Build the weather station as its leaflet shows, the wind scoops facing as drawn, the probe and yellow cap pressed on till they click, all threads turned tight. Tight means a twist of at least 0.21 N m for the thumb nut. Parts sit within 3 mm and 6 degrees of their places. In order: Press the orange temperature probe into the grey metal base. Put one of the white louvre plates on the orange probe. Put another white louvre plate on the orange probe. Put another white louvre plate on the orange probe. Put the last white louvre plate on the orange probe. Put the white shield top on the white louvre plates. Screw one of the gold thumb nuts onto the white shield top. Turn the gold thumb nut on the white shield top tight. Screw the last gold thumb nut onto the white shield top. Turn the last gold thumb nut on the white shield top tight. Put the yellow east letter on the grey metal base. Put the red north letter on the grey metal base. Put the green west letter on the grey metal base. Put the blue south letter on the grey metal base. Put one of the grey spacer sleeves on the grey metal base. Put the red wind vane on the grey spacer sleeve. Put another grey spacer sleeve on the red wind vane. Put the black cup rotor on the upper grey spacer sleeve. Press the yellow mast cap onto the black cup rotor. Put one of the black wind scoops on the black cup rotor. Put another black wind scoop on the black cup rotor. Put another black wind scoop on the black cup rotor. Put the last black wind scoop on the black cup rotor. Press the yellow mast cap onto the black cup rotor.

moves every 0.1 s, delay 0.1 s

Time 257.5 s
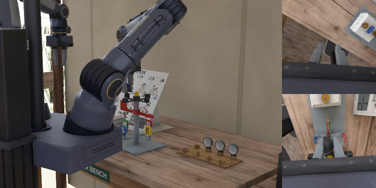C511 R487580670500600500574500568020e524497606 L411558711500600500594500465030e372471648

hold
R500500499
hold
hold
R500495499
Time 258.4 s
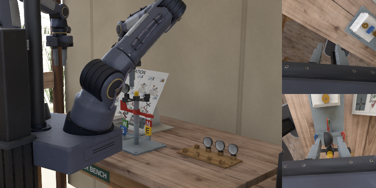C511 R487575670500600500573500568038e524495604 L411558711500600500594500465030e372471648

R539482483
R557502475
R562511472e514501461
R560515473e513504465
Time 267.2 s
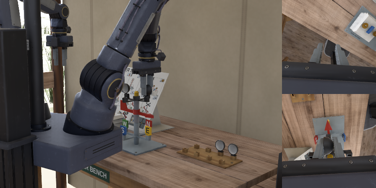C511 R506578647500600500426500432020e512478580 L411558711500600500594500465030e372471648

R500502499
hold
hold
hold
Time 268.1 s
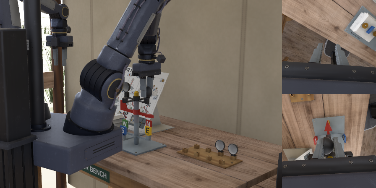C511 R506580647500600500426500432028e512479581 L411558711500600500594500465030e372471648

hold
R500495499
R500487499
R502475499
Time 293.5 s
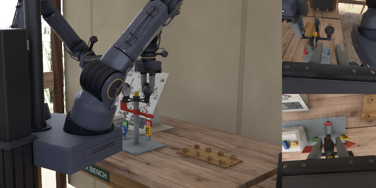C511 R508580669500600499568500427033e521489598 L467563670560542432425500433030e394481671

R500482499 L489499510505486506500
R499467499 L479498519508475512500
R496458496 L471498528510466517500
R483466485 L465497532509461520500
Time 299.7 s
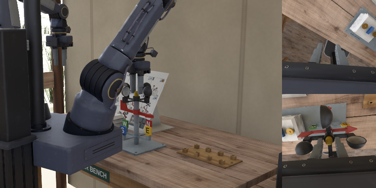C511 R496578659500600500568500427030e516484591 L411558711500600500594500465030e371472648

R508460493e495491478
R523468482500499500500
R538479472
R545487467500499500500
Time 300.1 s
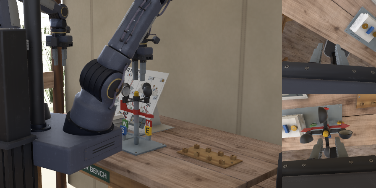C511 R501564656500600500568500427030e514480582 L410557711500600500594500465030e371471648

R548491464500498500500
R551493463
R548493465499498500500
R544494468
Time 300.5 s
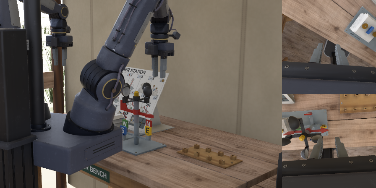C511 R521560642500600501570501428030e509476568 L411557711500600500594500465030e372471648

R536494474500499499500
R524496482500499499500
R513497489
R505499495
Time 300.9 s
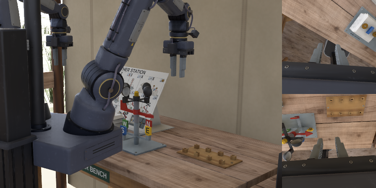C511 R536558631500600500571500430030e505475562 L411557711500600500594500465030e372471648

hold
hold
hold
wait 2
R498499500
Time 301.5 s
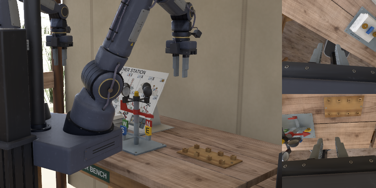C511 R537557630500600500571500430030e505475562 L411557711500600500594500465030e372471648

hold
hold
hold
hold
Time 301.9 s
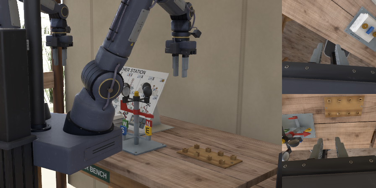C511 R537557630500600500571500430030e505475562 L411557711500600500594500465030e372471648

hold
hold
hold
hold
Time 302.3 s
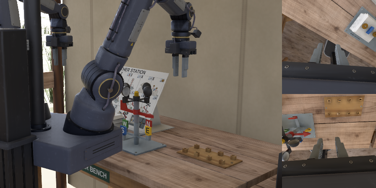C511 R537557630500600500571500430030e505475562 L411557711500600500594500465030e372471648

hold
hold
hold
hold
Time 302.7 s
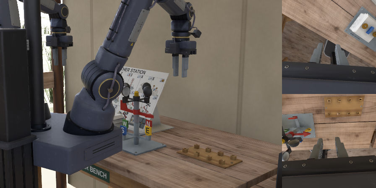C511 R537557630500600500571500430030e505475562 L411557711500600500594500465030e372471648

done
